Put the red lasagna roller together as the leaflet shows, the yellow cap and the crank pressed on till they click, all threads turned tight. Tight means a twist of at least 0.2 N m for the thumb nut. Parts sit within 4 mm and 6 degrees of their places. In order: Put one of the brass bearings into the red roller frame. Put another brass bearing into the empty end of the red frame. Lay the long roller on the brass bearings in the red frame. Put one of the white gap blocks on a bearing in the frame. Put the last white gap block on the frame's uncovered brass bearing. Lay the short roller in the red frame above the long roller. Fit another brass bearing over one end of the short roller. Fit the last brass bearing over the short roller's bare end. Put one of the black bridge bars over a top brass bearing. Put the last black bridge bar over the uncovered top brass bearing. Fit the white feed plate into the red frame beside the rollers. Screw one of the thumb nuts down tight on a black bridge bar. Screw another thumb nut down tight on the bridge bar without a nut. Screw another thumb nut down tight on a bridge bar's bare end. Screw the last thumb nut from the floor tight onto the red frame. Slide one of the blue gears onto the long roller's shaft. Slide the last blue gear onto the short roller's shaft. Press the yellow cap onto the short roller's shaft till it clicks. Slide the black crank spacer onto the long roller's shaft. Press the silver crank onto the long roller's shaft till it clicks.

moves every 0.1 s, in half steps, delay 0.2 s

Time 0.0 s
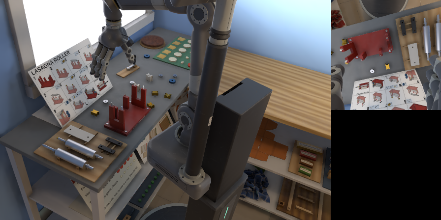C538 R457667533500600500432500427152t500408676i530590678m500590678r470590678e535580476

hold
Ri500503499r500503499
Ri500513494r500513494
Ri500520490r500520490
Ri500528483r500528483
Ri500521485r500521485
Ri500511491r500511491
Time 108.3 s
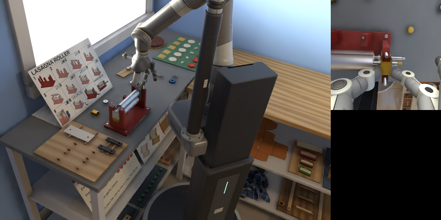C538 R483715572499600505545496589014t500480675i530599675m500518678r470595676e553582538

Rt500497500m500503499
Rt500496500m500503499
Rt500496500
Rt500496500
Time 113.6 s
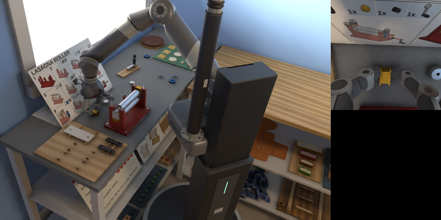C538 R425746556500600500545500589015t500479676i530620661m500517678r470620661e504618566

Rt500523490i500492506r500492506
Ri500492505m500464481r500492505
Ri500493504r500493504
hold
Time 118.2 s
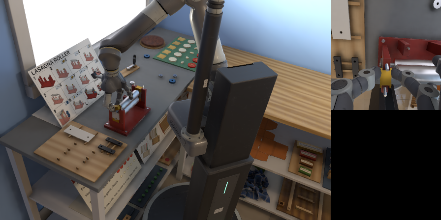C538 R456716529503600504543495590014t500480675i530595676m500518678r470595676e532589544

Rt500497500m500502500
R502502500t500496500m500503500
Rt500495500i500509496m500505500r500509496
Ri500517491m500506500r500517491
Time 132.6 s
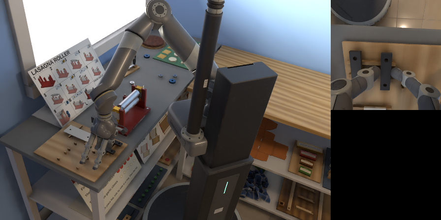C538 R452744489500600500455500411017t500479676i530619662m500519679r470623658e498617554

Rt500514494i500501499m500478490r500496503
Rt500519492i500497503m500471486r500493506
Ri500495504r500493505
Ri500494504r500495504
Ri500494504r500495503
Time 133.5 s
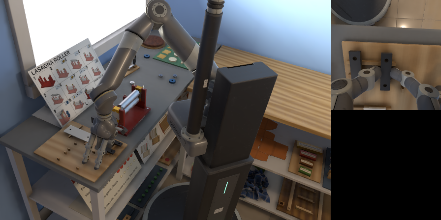C538 R452744489500600500455500410014t500480675i530607671m500517678r470609670e497617554

R502460511
R506448522
R506434538
R509420553500500500500e571460534
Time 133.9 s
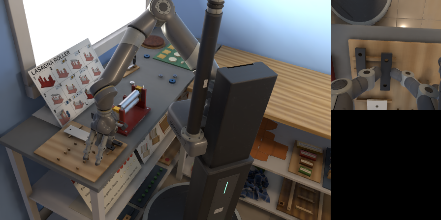C538 R452736491500600500455500411014t500480675i530604673m500517678r470604673e503612556

R511412562
R513410564498500500500
R512414566
R513422574e581474522
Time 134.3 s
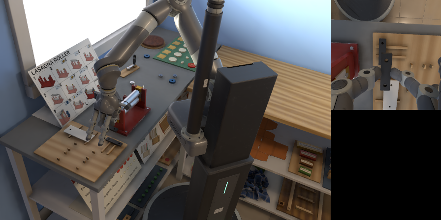C538 R455717504499600499456499410014t500480675i530604673m500517678r470604673e521602562

R513446583e570486525
R516478589e559496529
R513504574
R507522544500500500500
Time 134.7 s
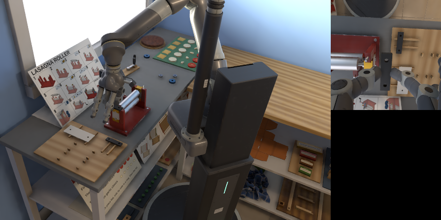C538 R458705522499600498456498410014t500480675i530604673m500517678r470604673e538598568

R503522517500500500500
R501510504
R500502500
R500500500
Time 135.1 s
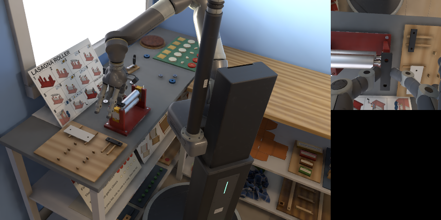C538 R459709528499600498456498410014t500480675i530604673m500517678r470604673e540600571

hold
R500500500
R500502500
R498504500
R500506500
R500506500
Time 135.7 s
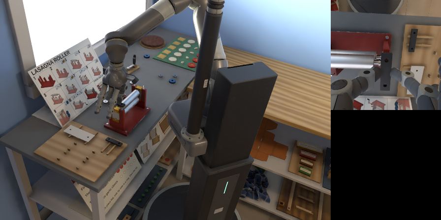C538 R459710528499600498455498410014t500480675i530604673m500517678r470604673e539600571

R500504500
R500504500
R500506500
hold
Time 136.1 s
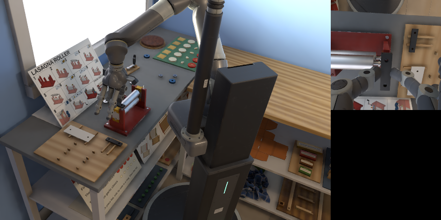C538 R459711528499600498456498410014t500480675i530604673m500517678r470604673e538600571

hold
R502500500
hold
R500500500
R500506500
R500518500
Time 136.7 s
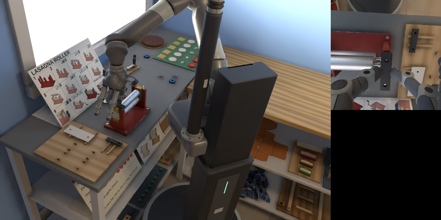C538 R459712528499600498456498410014t500480675i530604673m500517678r470604673e538600571

R500520500
R500510500
hold
hold
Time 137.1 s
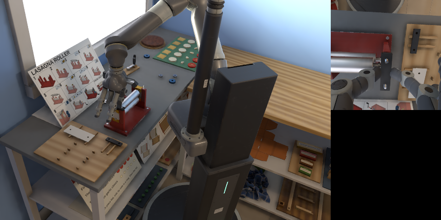C538 R458715528499600498456498410014t500480675i530604673m500517678r470604673e537601572

R500500500t500509497m500485495
Rt500501500m500499500
Rt500498500m500501500
Rt500497500m500502500
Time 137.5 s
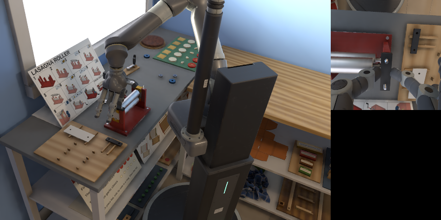C538 R458715528499600498456498410015t500480676i530604673m500518678r470604673e537601572

Rt500496500m500503499
Rt500493500i500506496m500506499r500506496
Rt500491501i500511492r500511492
Rt500491501i500511492m500504500r500511492
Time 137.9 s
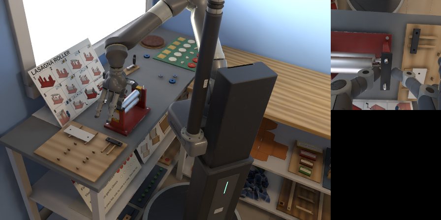C538 R458715528499600498456498410019t500478675i530604673m500521678r470604673e537601572

Rt500491501i500512491r500512491
Rt500491501i500511491r500511491
Rt500490502i500509493r500508493
Rr500505496
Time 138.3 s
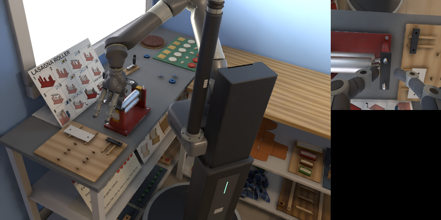C538 R458715528499600498456498410028t500474674i530617663m500525678r470618663e536601572

Rt500490503
Rt500490503r500501499
R503490505t500489503
R503470503
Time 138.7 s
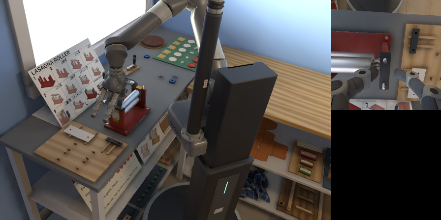C538 R458715527499600498456498410029t500473675i530625657m500525678r470625657e536601572

R501462476
R499472428t500503500r500503497
R497496399502500498500t500507499e453494463
R498522395r500503497e436504464
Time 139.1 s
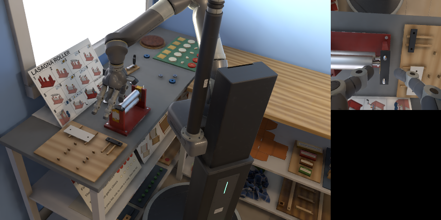C538 R459708524499600498455498411038t500464677i530624657m500525678r470620661e537598568

R502558413500500498500t500509498e428516474
R501586449t500504499r500503497e427530488
R501598478r500503497
R502588492r500503497
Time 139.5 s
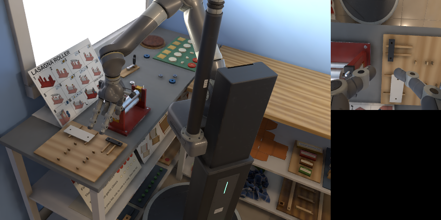C538 R458716504500600501455501410032t500471676i530624657m500526678r470619662e521601561

R501570496r500507494
R502556498
R502538500r500508493
R502516502r500503497
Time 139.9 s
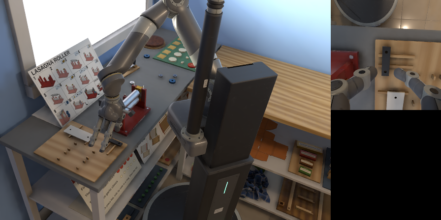C538 R458736501500600500455500411031t500471676i530624657m500526678r470622660e511608561

hold
R500500500500500500500
hold
hold
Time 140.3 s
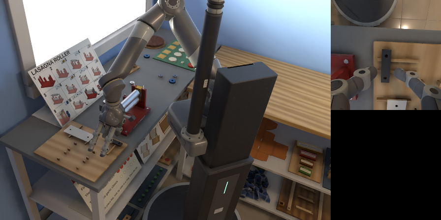C538 R459738502500600500456500410031t500471676i530624657m500526678r470625657e510609561

R500514500
R500528500
R500530500
R500522500
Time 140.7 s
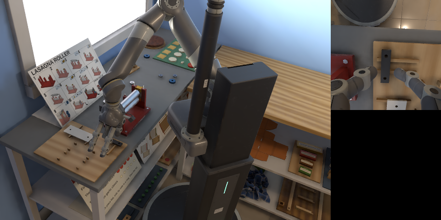C538 R459740501500600500455500411031t500471676i530624657m500526678r470625657e508611561

R502512500
hold
R500500500
hold
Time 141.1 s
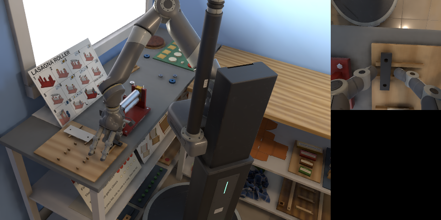C538 R458745501500600500455500410031t500471676i530624657m500526678r470625657e506612560

Rt500504500m500497500
Rt500505500m500496500
Rt500505500
Rt500500499m500496501
Rt500499500m500496501
Rm500496500
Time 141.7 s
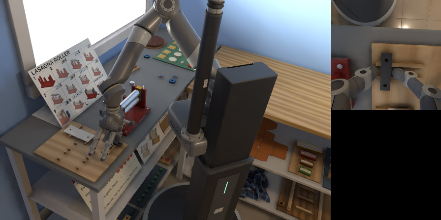C538 R459744502500600500455500410025t500473676i530624657m500522678r470625657e506612560

Rm500495500
Rm500494500
hold
Rm500494500
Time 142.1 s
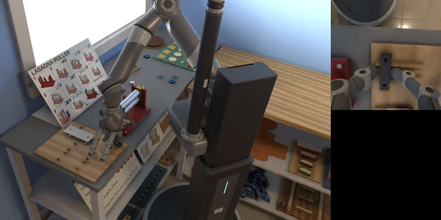C538 R458744501500600500456500410021t500472676i530624657m500517678r470625657e506612560

Rm500494500
Rm500498500
Rt500509497i500499501m500490495r500497502
Rt500516495i500495504m500480490r500493506
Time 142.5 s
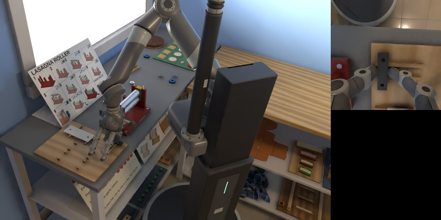C538 R458744501500600500456500410018t500472676i530624657m500513679r470625657e506612560

Rt500521492i500491507m500473485r500493506
Ri500492506m500474486r500492506
Ri500492506m500474486r500492506
Ri500492505r500492506
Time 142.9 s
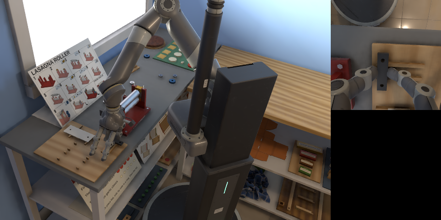C538 R459745502500600500455500410014t500474676i530617663m500511677r470617663e506612560

Ri500492505r500492505
R498496500i500492505r500492505
R498480500i500492505r500492505e511494506
R500460500i500492505r500492505e523484507
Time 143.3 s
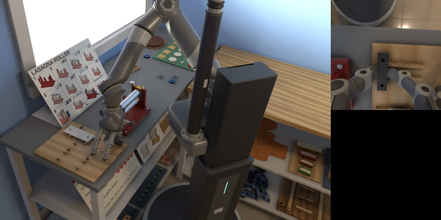C538 R458744502500600500456500410014t500474676i530607670m500511677r470607670e506612560

R502438500i500491504r500492504e536470502
R502418500e549462498
R500396500i500495502e560456497
R500380502r500497501e569454494
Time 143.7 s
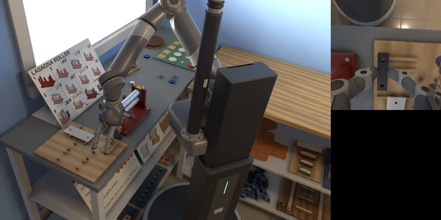C538 R458731501500600500456500410014t500474675i530597675m500511677r470597675e514606561

R503374507e571456493
R507382516e572460491
R515422546e580458480
R524466577e584458471
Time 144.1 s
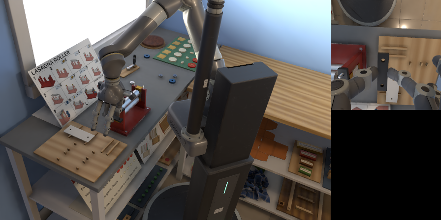C538 R459704503499600500456500410014t500474675i530595676m500511677r470595676e531596559

R531488593e578474490
R532496599
R533502605
R535508612
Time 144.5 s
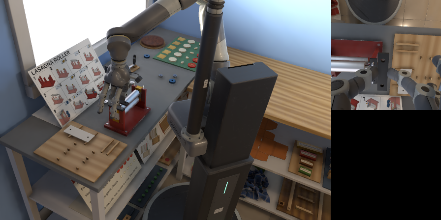C538 R465699522499600500456499410013t500474675i530595676m500511677r470595676e548590558

R538514619
R539518623
R538518621
R537518614
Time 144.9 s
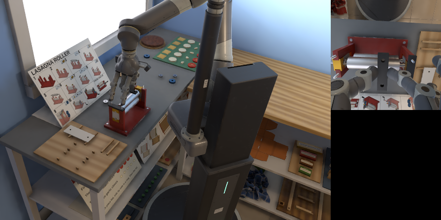C538 R474702552500600499456499410013t500474675i530595676m500511677r470595676e562593566

R533518605502500500500
R523524573
R512530537
R501520513
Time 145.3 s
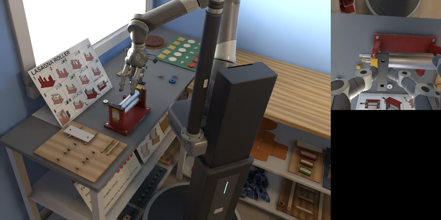C538 R480706570499600499456499410013t500474675i530595676m500511677r470595676e570597572

R500506502
hold
hold
R498504500498500500500
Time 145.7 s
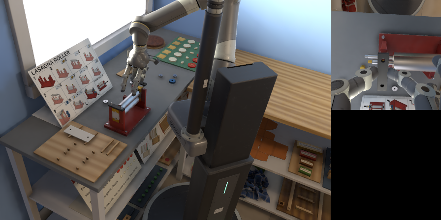C538 R480709571499600500456500410013t500474675i530595676m500511677r470595676e570597573

R498506502496500501500
R500506502496500501500
R502504500
R500504498
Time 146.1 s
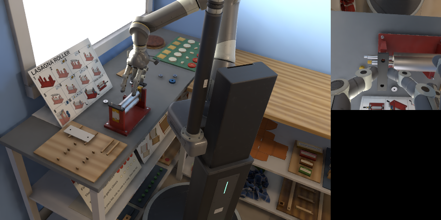C538 R480710572499600497456497410013t500474675i530595676m500511677r470595676e570598574

R500506500
R500506500
R500504500
R500502500
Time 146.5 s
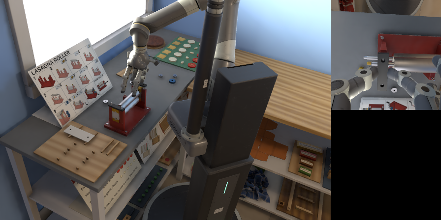C538 R480712572499600497456497410013t500474675i530595676m500511677r470595676e569599575

hold
hold
R500512500
R500522500
R500514500
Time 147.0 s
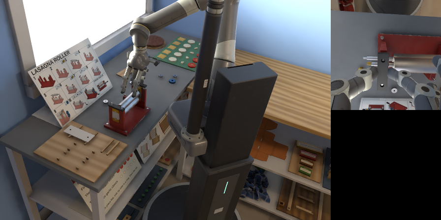C538 R480713572499600497456497410013t500474675i530595676m500511677r470595676e569599575

hold
hold
R500500500t500510497m500486494
Rt500499500m500499500
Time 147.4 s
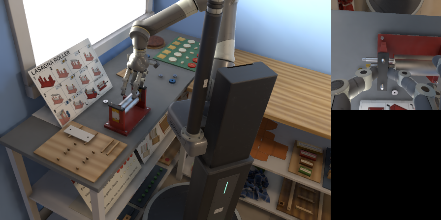C538 R480715572499600497456497410013t500474675i530595676m500511677r470595676e568600576

Rt500498500m500501500
Rt500497500m500502500
Rt500497500m500503500
Rt500494500i500509496m500510500r500509496
